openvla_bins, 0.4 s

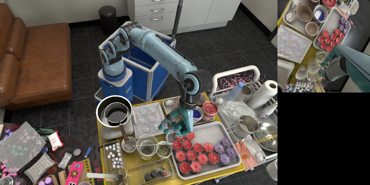R 110 154 755, -73 58 36, 68 53 50, 5, tips 18 39 148, 18 72 150, 7 52 88, -12 48 79, -26 46 71. Camera 1784, 0 -56 -83

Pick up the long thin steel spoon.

137 133 129 146 78 108 11 128 128 128 128 128 128 128 128 128 128 128 128 128 128 128
